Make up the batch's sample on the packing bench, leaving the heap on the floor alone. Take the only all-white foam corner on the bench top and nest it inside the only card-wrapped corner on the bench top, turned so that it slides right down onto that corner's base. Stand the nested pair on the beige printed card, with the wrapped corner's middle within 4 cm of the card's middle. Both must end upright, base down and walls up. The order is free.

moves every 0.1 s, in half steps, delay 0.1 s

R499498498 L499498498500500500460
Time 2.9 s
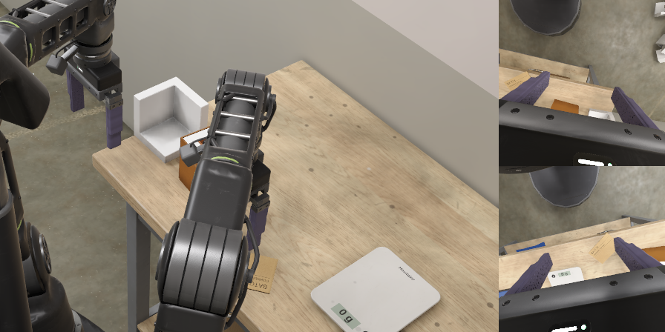C543 R517748483500600500435500576110e507674399 L455748536500600500435500576110e426672457

R510502486 L504504511503500497460
R522506468 L510512532506500493460
R535508450 L517522556507500491460
R543510439 L524530579509500490461
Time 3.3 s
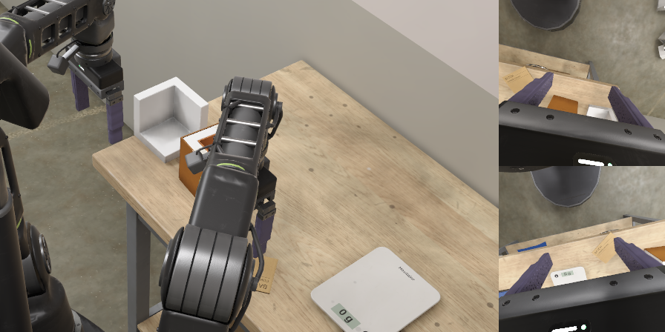C543 R520749479500600500435500576110e508674396 L457750541503600502435500576094e425672459

R548512435 L527534593509500490500
R550512434 L526536597509498490500
R548512435 L527538599511498489500
R548512435 L527538599512500491500
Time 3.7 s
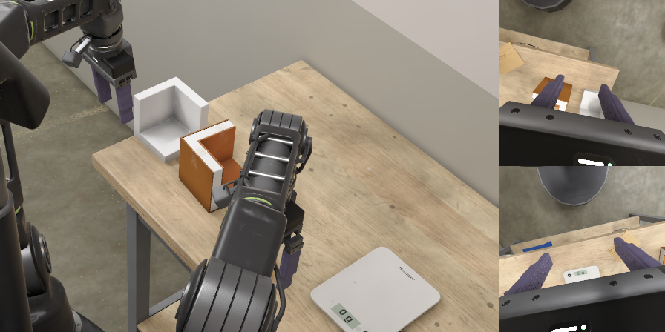C543 R531752465500600500435500576110e513673384 L462759562510599508434501575059e421676478

R542510441 L527536599512500491500
R533508453 L527536599511500489500
R520504469 L527536599511498489500
L527536599511498489500
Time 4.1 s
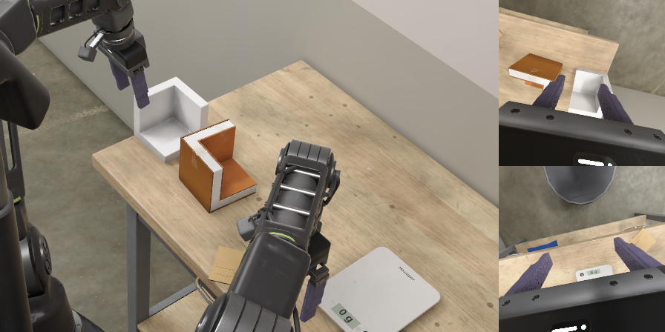C543 R540755454500600500435500576110e517674373 L468767584517598514434501575059e418686498

L527536599511500489500e504566571
L527536599511500489500
L526534597511498489500
L526534595512498491500
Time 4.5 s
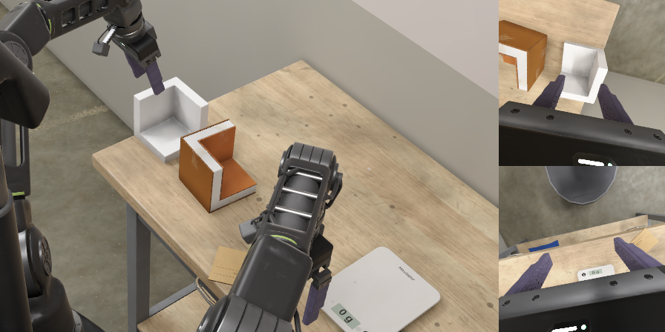C543 R540755453500600500435500576110e518674372 L474776606525595520434501575059e420701514

L523528583514498491500
L518522564511500489500
L510510539510500492500
L504502516
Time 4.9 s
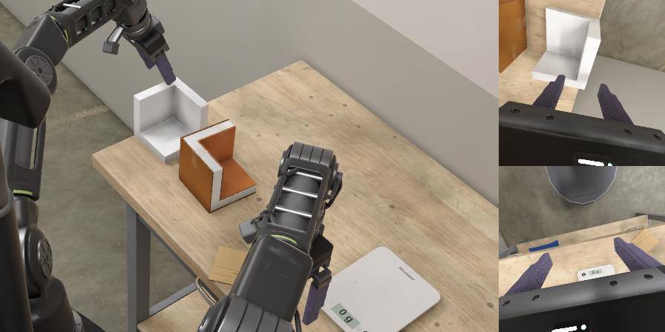C543 R540755453500600500435500576110e518674372 L478782623531591526434501575059e427716525

hold
hold
hold
hold
hold
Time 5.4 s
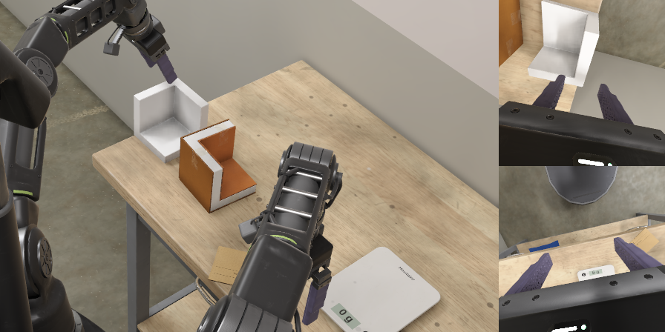C543 R540755453500600500435500576110e518674372 L479783624531591528434500575059e427717525

R500498494 L500494496
hold
R500498496
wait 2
L500516496
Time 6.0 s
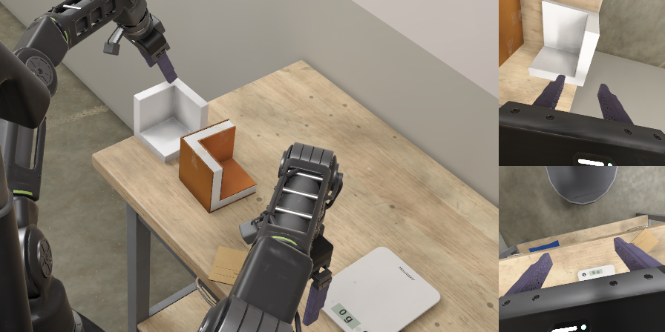C543 R540754453500600500435500576110e518674372 L479782624531591528434500575059e427717525

L502536493
L502544493
L502542495500500500460
L500536496
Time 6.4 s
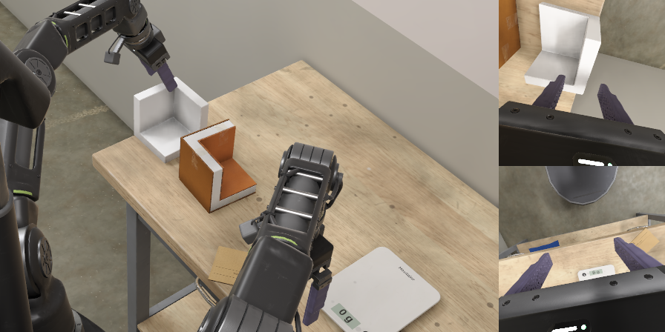C543 R540755453500600500435500576110e518674372 L479789623531591528434500575059e426718526

L499528496
L499514498
hold
hold
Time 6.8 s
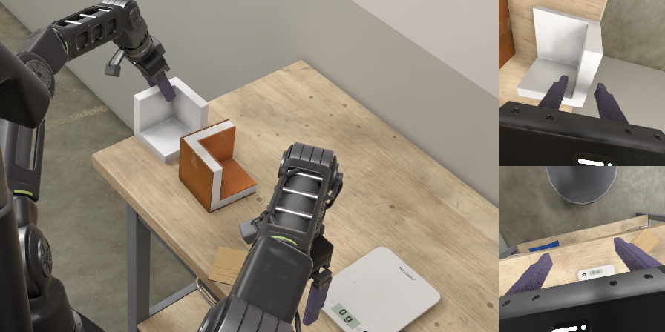C543 R540754453500600500435500576110e518674372 L479796623531591528434500575045e426720527

L500498496
hold
hold
hold
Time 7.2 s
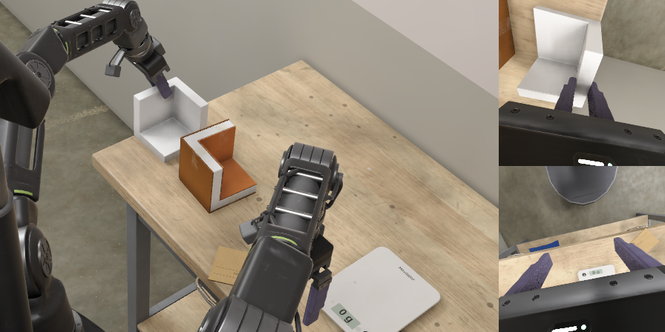C543 R540755453500600500435500576110e518674372 L479796623531591528434500575022e426720527

L499498498500500500496
L499484498
L499462498
L500432496
L500408496
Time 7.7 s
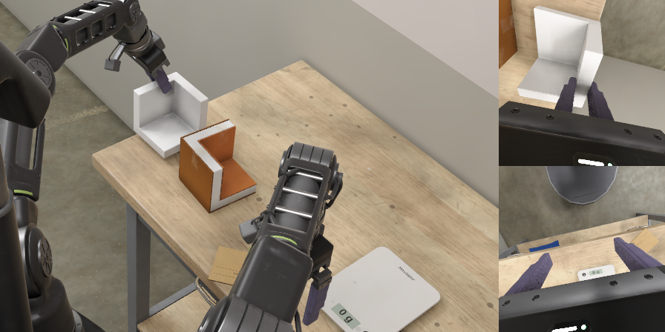C543 R540755453500600500435500576110e518674372 L479791623531591528434500575022e426719526

L503394492500496500500
L508392486499490498500
L523404470500478500500e507454474
L540430446498458501500e504432454
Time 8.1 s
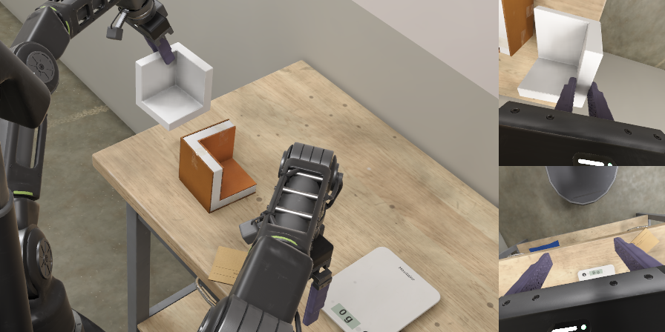C543 R540755453500600500435500576110e518674372 L480768621530590530429500570022e429711523

L551458427498442501500e513420444
L557482414500434500500e524430444
L556496412500432500500
L556498412500430500500
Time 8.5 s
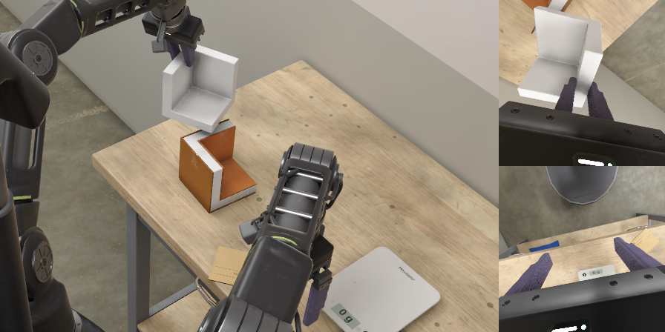C543 R540755453500600500435500576110e518674372 L492761605514591540406500533022e431696511

L558498411500430500500
L559500409500430500500
L558500410498430501500
L558500410498432501500
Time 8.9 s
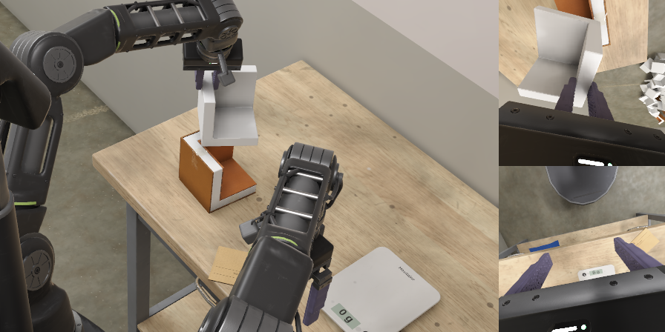C543 R540755453500600500435500576110e518674372 L505761586492591542402500481022e442691506

L551502421500440500500e586508478
L537504439500454500500e584498457
L526496456500470500500e568494455
L513494478500486500500e535498474
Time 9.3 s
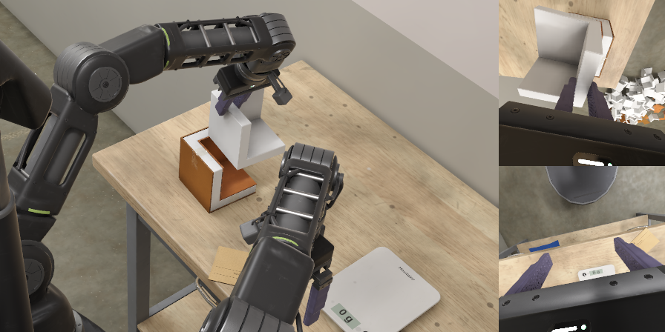C543 R540755453500600500435500576110e518674372 L515762571476591535417500444022e460692501

Le510500492
L496500501499500498500
hold
hold
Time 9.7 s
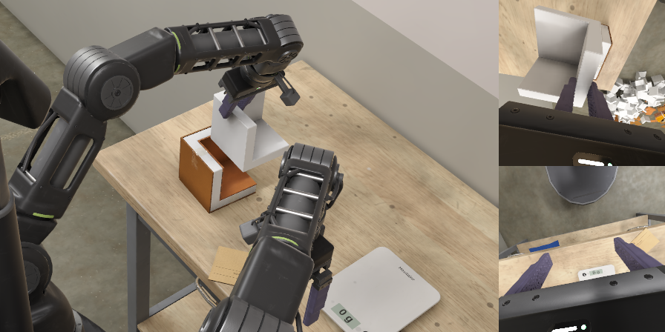C543 R540755453500600500435500576110e518674372 L516761570475591534419500441022e464691497

hold
hold
hold
L497500499
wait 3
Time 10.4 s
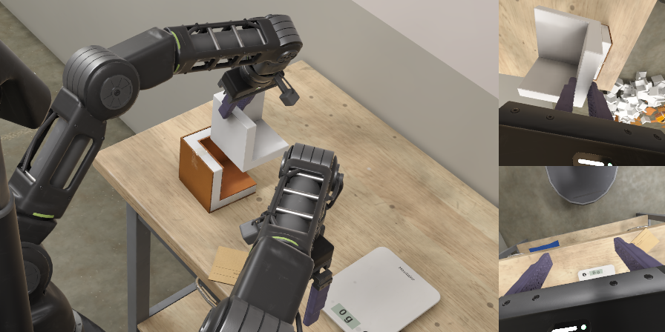C543 R540755453500600500435500576110e518674372 L516762570475591534419500441022e464691497

L497516497
L495538498e508500493
L491556499
L490564497500502500500
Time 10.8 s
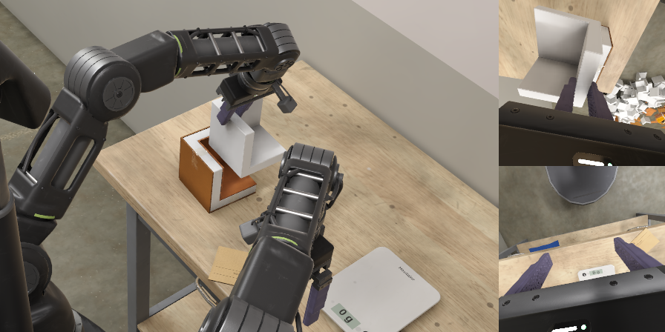C543 R540755453500600500435500576110e518674372 L515767570475591534419500441022e465691497

L487570501
L489568500
L487556501
L486542503
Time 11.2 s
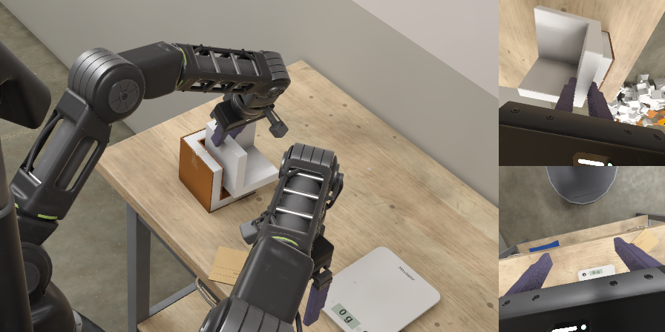C543 R540755453500600500435500576110e518674372 L513783570475591534419500442022e466693498

L487524505
L487510505
L490504502
L496504500
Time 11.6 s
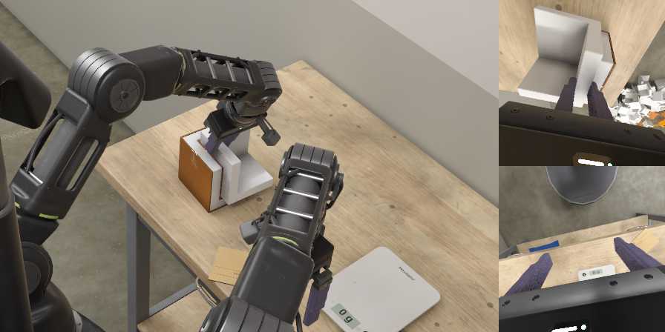C543 R540755453500600500435500576110e518674372 L511788571475591534419500442022e466694499

L497502499501500502500
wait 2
L499498498500500500540
L499498498500500500540
L499498498500500500540
L499498498500500500540
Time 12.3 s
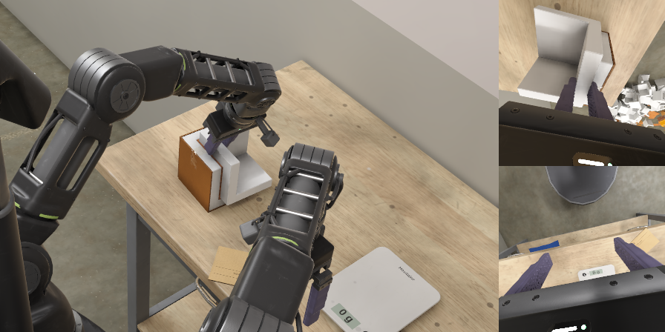C543 R540755453500600500435500576110e518674372 L510788571475591534419500442022e466694499

L499498498500500500540
L497498499500500500540
L497498499500500500535
hold
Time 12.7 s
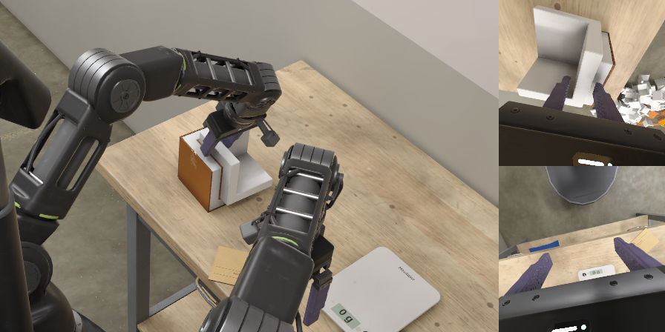C543 R540755453500600500435500576110e518674372 L510788571475591534419500442047e466694499

hold
hold
hold
hold
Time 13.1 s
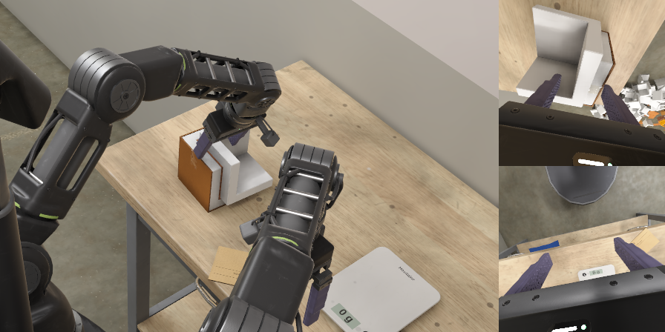C543 R540755453500600500435500576110e518674372 L510788571475591534419500442073e466694499

L497500493496500495500
L492504484485500489500
L487510483479500484500
L489520487477498483500
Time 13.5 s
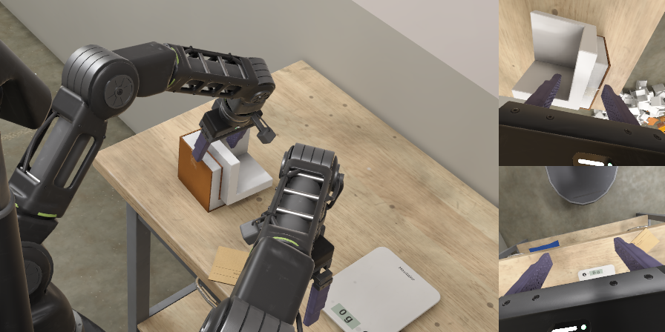C543 R540755453500600500435500576110e518674372 L509789570480594528419500442073e463693500

L495528491477498483500
L499530496477500483500
L499530498477500483475
L499530496478500483500
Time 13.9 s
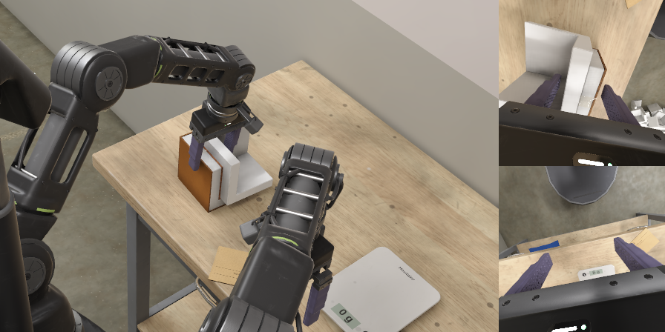C543 R540755453500600500435500576110e518674372 L508796568492599510419500441073e458695505

L499522498484500485500
L499508498491500493500
hold
hold
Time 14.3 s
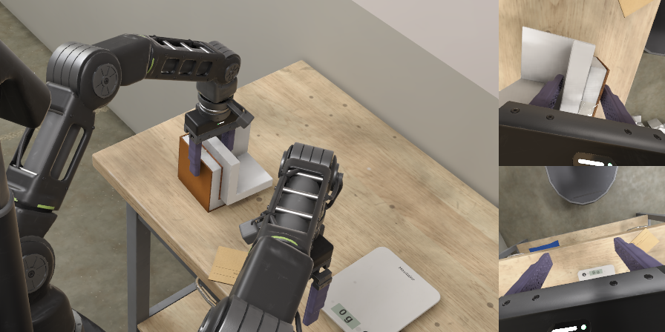C543 R540754453500600500435500576110e518674372 L508800568500600500419500441060e456699510

hold
hold
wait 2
L501480491500500500507
L505460479
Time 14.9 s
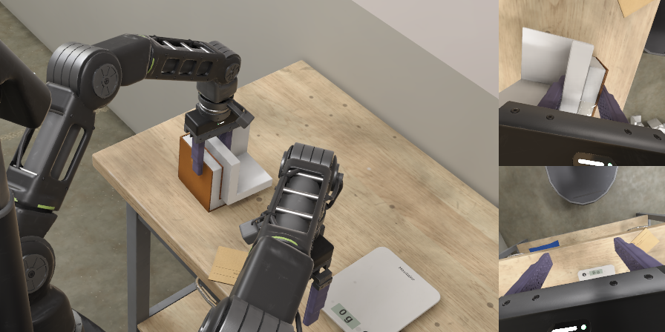C543 R540755453500600500435500576110e518674372 L508800568500600500419500441051e456699510

L514452452
L520456424
L523472408
L527488402
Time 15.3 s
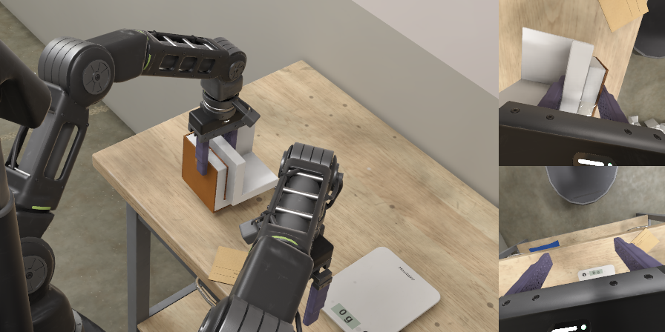C543 R540755453500600500435500576110e518674372 L511791559500600500419500441051e453692504

L529496401
L528498399
L526498400
L526500400
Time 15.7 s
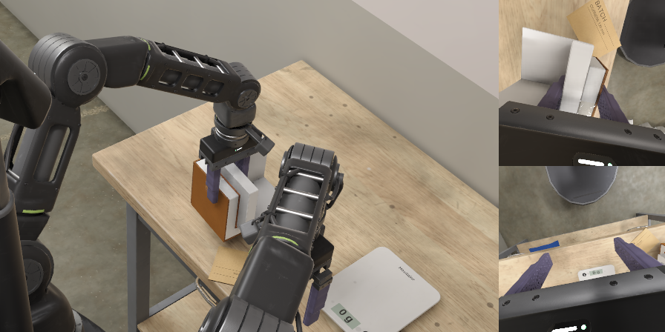C543 R540755453500600500435500576110e518674372 L518790537500600500419500441051e452686497

L527508402
L525514407
L519516426
L512514448e509502496
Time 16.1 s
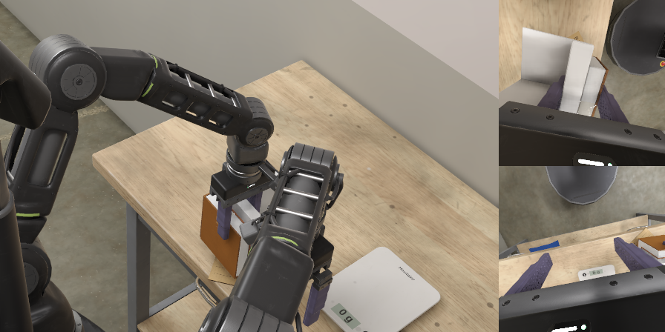C543 R540755453500600500435500576110e518674372 L524792516500600500419500441051e454683491

L505508473
L501502491
hold
hold
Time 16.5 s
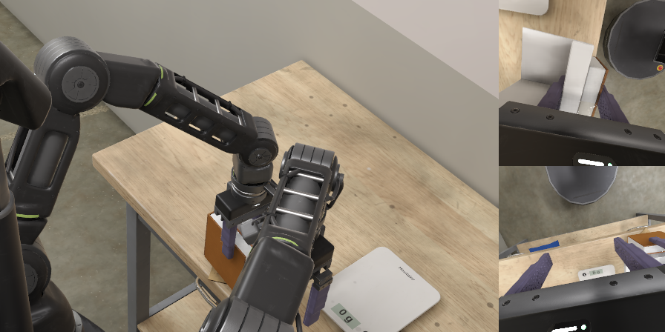C543 R540755453500600500435500576110e518674372 L526794509500600500419500441051e455683490

L498506501
L498516501
L498518501
L500514500
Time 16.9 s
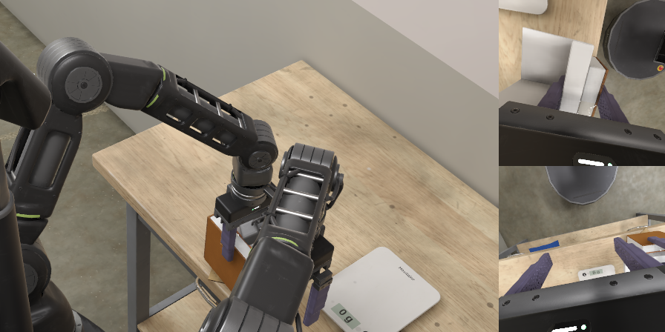C543 R540755453500600500435500576110e518674372 L526796509500600500419500441051e456684491

L499512498
L497508499
hold
hold
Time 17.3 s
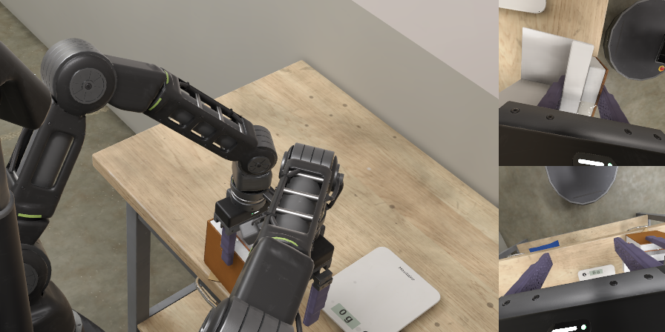C543 R540755453500600500435500576110e518674372 L526799509500600500419500441051e457684491

L500498500502500499526
hold
L497500499500500500500
hold
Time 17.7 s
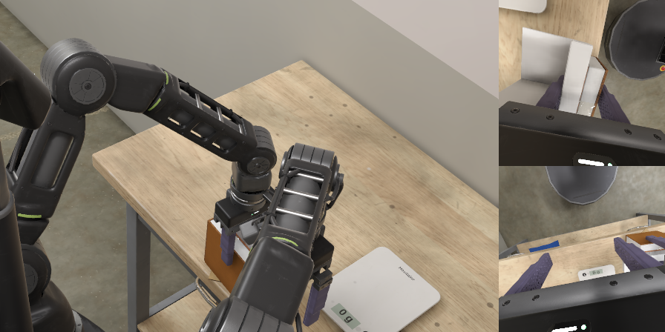C543 R540755453500600500435500576110e518674372 L526799509500600501419501441058e457684491

L499498498
hold
L499494498
L497478499
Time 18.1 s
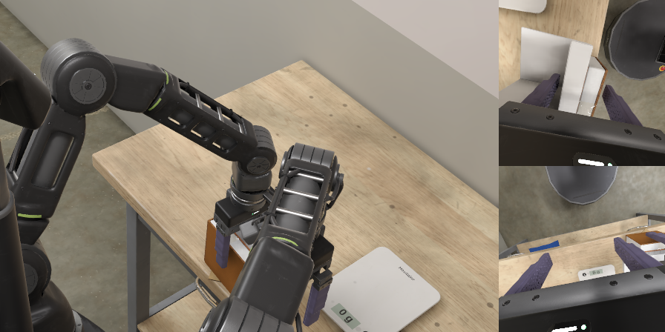C543 R540755453500600500435500576110e518674372 L526799509500600500419500441077e457684491

L497458499
L497436499
L497422497
L482420487
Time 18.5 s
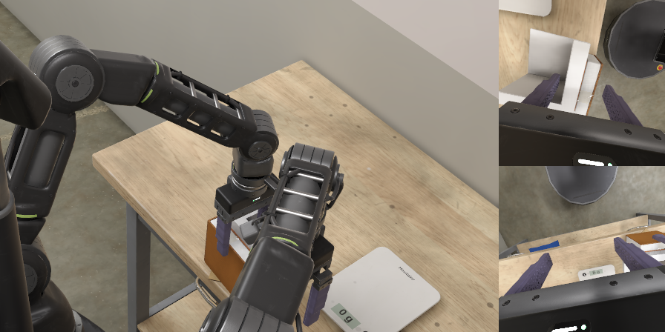C543 R540755453500600500435500576110e518674372 L526788509500600500419500441077e453682489

L464426477
L445440468
L436452462
L445464468
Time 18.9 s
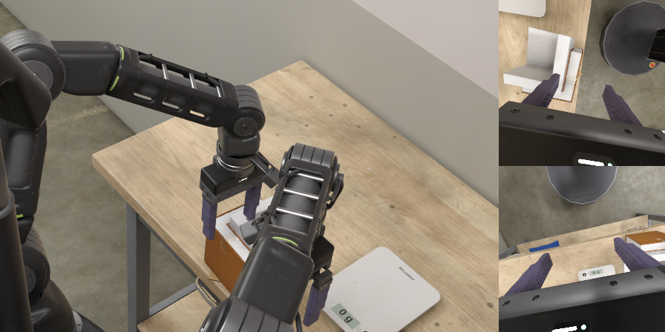C543 R540755453500600500435500576110e518674372 L517773504501600501419501441077e441677484

L458476475
L478488487
L492496495
hold
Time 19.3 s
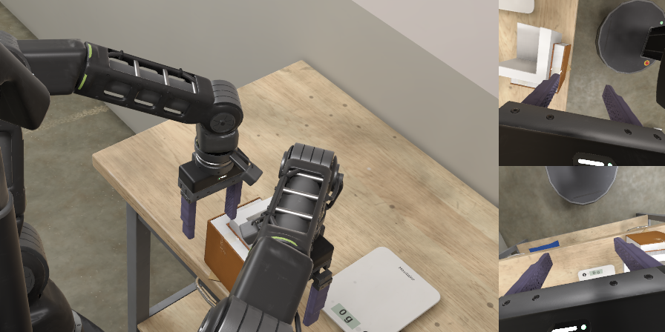C543 R540755453500600500435500576110e518674372 L509769500501600501419501441077e431676480

hold
hold
hold
hold
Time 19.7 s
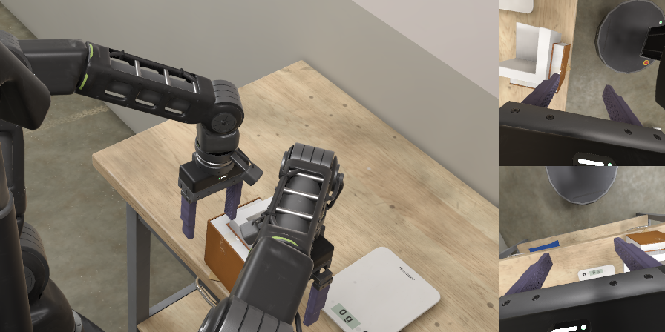C543 R540755453500600500435500576110e518674372 L510769500500600500419500441077e431676481

hold
hold
hold
hold
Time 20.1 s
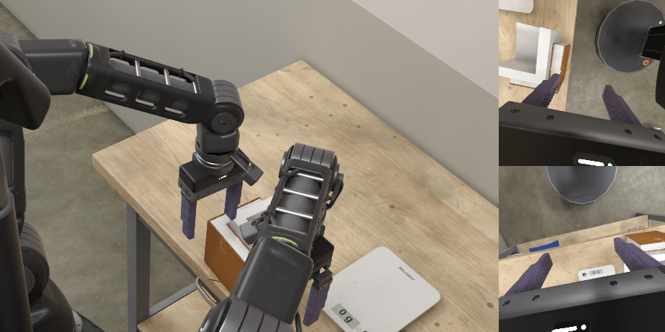C543 R540755453500600500435500576110e518674372 L510769500500600500419500441077e431676481

done
